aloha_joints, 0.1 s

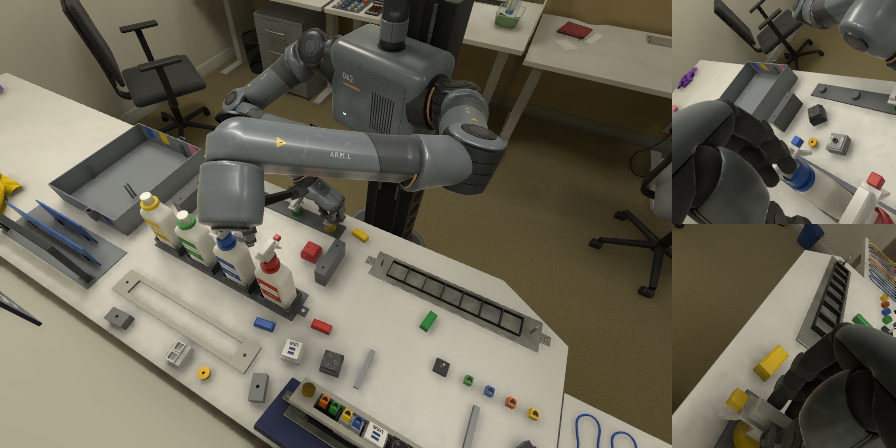R joints 42 43 -58 135 71 -70 -16, 332 52 63, 0 -1 -100, -24 97 -1, 14, tips 17 31 123, 25 61 125, 6 61 124, -13 40 66. L joints 98 54 -71 70 137 -86 -62, 609 99 316, 1 -2 -100, 24 97 -2, 36, tips 17 -21 124, 26 -73 125, 6 -73 124, -13 -40 66. Torso joints 577. Base. Camera 755 463 794, -45 -41 -79, -67 74 0
[1.715, 0.945, -1.244, 1.218, 2.383, -1.508, -1.083, 0.38, 0.017, -0.021, 0.124, 0.026, -0.073, 0.125, 0.006, -0.073, 0.124, -0.013, -0.040, 0.066, 0.732, 0.753, -1.007, 2.358, 1.244, -1.216, -0.275, 0.15, 0.017, 0.031, 0.123, 0.025, 0.061, 0.125, 0.006, 0.061, 0.124, -0.013, 0.040, 0.066, 0.577, 0.000, 0.000, 0.000]

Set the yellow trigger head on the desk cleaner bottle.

[1.716, 0.944, -1.244, 1.217, 2.383, -1.508, -1.083, 0.38, 0.017, -0.020, 0.124, 0.026, -0.073, 0.125, 0.006, -0.073, 0.124, -0.013, -0.040, 0.066, 0.733, 0.753, -1.006, 2.358, 1.246, -1.218, -0.274, 0.00, 0.017, 0.034, 0.123, 0.025, 0.060, 0.125, 0.006, 0.060, 0.124, -0.013, 0.040, 0.067, 0.577, 0.000, 0.000, 0.000]
